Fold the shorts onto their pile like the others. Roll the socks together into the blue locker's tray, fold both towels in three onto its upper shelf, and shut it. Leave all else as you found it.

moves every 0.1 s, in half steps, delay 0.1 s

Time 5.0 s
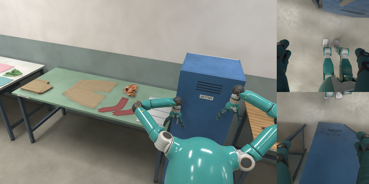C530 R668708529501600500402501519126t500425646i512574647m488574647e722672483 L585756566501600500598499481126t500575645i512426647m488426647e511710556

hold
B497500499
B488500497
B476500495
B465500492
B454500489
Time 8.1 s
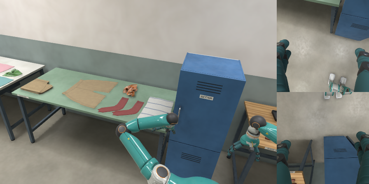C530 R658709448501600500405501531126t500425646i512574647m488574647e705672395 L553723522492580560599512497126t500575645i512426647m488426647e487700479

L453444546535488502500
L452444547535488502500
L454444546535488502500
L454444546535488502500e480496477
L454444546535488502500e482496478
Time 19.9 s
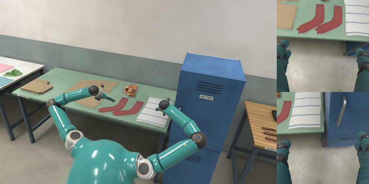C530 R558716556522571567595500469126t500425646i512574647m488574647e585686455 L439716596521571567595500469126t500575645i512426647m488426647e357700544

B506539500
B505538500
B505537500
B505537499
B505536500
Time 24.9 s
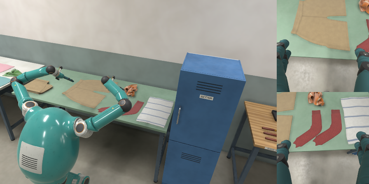C530 R458716634522571567595500469126t500425646i512574647m488574647e483686535 L339716674522571567595500469126t500575645i512426647m488426647e256700624

B530538500
B531539500
B532539499
B532540499
B532540500
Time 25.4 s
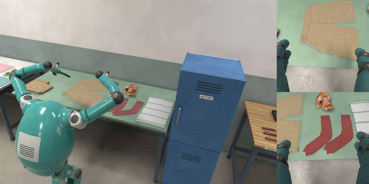C530 R442716659522571567595500468126t500425646i512574647m488574647e468686558 L324716699522571567595500469126t500575645i512426647m488426647e241700647

B532540500
B532540500
B532540500
B532539500
B531539500
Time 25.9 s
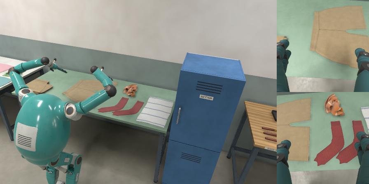C530 R426716682522571567595500468126t500425646i512574647m488574647e453686581 L308716722522571567595500469126t500575645i512426647m488426647e226700671

B530538500
B529536500
B529535500
B528534500
B526533500
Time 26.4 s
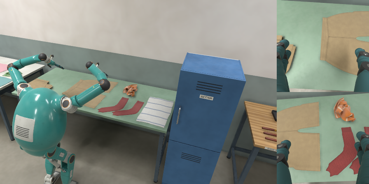C530 R414716702522571567595500468126t500425646i512574647m488574647e440686602 L296716742522571567595500469126t500575645i512426647m488426647e212700692

B525532500
B524530500
B522527500
B521525500
B519523500
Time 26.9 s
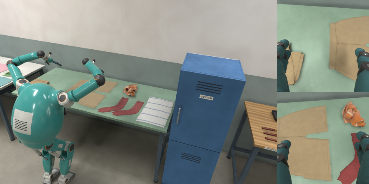C530 R402716721522571567595500468126t500425646i512574647m488574647e429686619 L283716761522571567595500469126t500575645i512426647m488426647e201700709

B517522500
B516520500
B514517500
B512515500
B509512500
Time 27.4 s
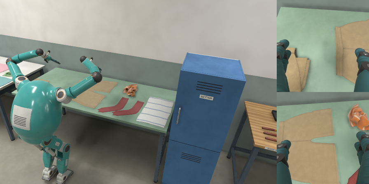C530 R395716731522571567595500468126t500425646i512574647m488574647e421686630 L277716771522571567595500469126t500575645i512426647m488426647e194700720

B508509500
B506507500
B503505500
hold
hold
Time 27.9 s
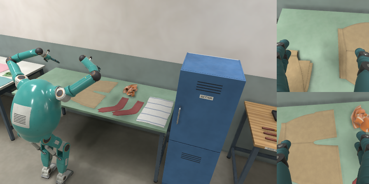C530 R392716736522571567595500468126t500425646i512574647m488574647e419686634 L274716776522571567595500469126t500575645i512426647m488426647e191700724

hold
hold
hold
hold
hold
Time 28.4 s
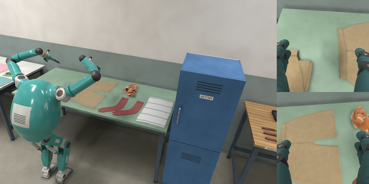C530 R392716735522571567595500468126t500425646i512574647m488574647e419686634 L274716775522571567595500469126t500575645i512426647m488426647e191700724

hold
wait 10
B501499501
B504494503
B508488506
B513481510
